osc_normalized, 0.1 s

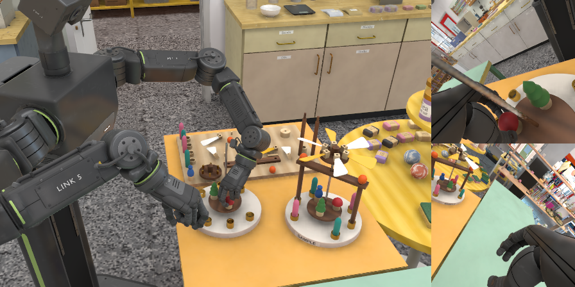R 454 -251 334, 0 0 -100, 99 17 0, 30, tips 12 18 104, 20 61 105, 6 60 105, -8 34 55, -18 33 50. L 460 112 81, -1 -2 -100, 45 89 -2, 24, tips 12 -21 105, 20 -57 106, 6 -57 105, -9 -36 47, -18 -35 43. Base. Camera 668 -802 909, -22 80 -56, 97 26 -1

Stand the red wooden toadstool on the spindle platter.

[0.000, 0.000, 0.000, 0.000, 0.000, 0.000, 0.26, 0.000, 0.000, 0.000, 0.000, 0.000, 0.000, 0.000, 0.000, 0.000, 0.000, 0.000, 0.000, 0.000, 0.000, 0.000, 0.010, 0.014, 0.001, 0.003, -0.002, 0.097, 0.78, 0.000, 0.000, 0.000, 0.000, 0.000, 0.000, 0.000, 0.000, 0.000, 0.000, 0.000, 0.000, 0.000, 0.000, 0.000, 0.000, 0.000, 0.000]
